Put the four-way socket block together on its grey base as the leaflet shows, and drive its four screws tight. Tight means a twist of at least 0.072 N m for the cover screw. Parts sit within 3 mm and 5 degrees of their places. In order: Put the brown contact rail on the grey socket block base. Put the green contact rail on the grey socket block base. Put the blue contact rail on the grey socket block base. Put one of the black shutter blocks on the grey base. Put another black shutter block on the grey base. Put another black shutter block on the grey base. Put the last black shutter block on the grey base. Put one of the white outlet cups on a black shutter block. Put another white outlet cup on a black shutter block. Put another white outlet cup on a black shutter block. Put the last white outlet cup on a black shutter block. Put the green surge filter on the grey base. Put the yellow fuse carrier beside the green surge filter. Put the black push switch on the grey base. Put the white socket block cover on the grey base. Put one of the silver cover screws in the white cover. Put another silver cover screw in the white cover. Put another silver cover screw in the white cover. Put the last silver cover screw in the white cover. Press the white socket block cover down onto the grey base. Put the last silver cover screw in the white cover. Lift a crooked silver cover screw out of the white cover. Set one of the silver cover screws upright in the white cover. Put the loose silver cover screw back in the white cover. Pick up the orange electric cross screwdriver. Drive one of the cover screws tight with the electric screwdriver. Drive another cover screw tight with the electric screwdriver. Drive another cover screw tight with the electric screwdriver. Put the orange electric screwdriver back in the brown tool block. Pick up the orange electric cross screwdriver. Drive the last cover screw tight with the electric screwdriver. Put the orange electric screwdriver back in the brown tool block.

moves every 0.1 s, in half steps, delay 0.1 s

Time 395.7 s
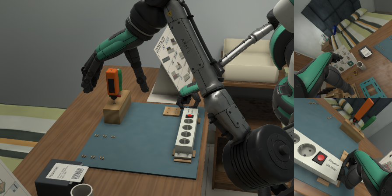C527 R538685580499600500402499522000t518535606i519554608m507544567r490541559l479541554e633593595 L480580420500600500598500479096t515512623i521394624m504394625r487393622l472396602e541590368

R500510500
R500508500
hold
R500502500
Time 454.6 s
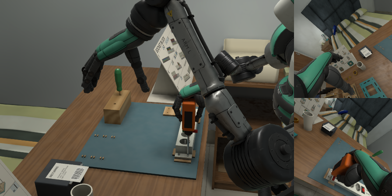C527 R529650504495600492403497522035t514520624i524571625m507571625r490543556l478542551e590637573 L480580420500600500598500479096t515512623i521394624m504394625r487393622l472396602e541590368

Rt505536488i497481495
R501516502
hold
hold
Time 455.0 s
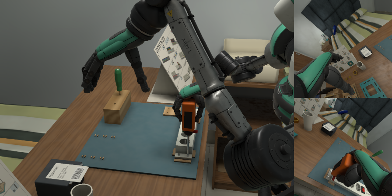C527 R529650504495600492403497522035t516520624i523571625m506571625r490543556l478542551e590637573 L480579420500600500598500479096t515512623i521394624m504394625r487393622l472396602e541590368

hold
hold
hold
hold
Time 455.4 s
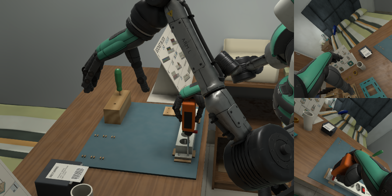C527 R529650504495600492403497522035t516520624i523571625m506570625r490543556l478542551e590637573 L480579420500600500598500479096t515512623i521394624m504394625r487393622l472396602e541590368

R502514499
hold
hold
R501512502
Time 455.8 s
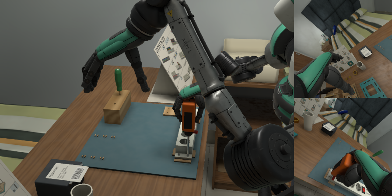C527 R530650504495600492403497522035t516520624i523571625m506570625r490543556l478542551e590637573 L480579420500600500598500479096t515512623i521394624m504394625r487393622l472396602e541590368

R501510502
hold
hold
hold
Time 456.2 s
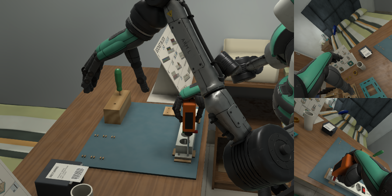C527 R529650504495600492402497521035t510521624i523570625m507572625r490543556l478542551e590637573 L480580420500600500598500479096t515512623i521394624m504394625r487393622l472396602e541590368

Rt512536488i498483495m498480493
Rt514536488m498479493
hold
Rt516536488
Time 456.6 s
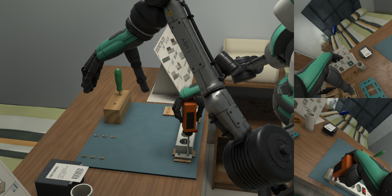C527 R529650503495600491402497520035t507521623i524568625m508573626r489544556l478542551e591637573 L480579420500600500598500479096t515512623i521394624m504394625r487393622l472396602e541590368

Rt517537487m497479492
hold
Rt518537487
hold
Rt520537487
hold
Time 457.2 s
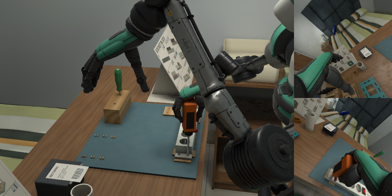C527 R530650503495600492402497520035t508521623i525569625m508573626r489544556l478542551e591637573 L480579420500600500598500478096t515512623i521394624m504394625r487393622l472396602e541590368

Rt520538486i496483494m497478492
R500504503
R500500503t521538486
hold
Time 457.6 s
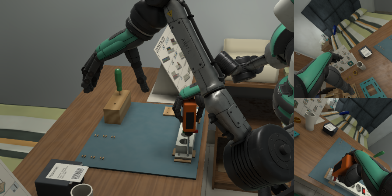C527 R530650504495600492402497520035t511520624i523569625m507572626r489543556l478542551e591637573 L480580420500600500598500479096t515512623i521394624m504394625r487393622l472396602e541590368

hold
hold
R501500502500496500500
R500500503500488500500
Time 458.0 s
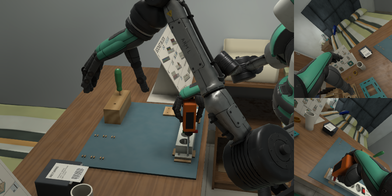C527 R530650504496600492402497520036t512520624i523569625m506572626r489543556l478542551e590637573 L480579420500600500598500479096t515512623i521394624m504394625r487393622l472396602e541590368

R500500500500484500500
R500498500499484498500
R499500498499482498500t516539485m499481492e510486515
R499500498500482500500
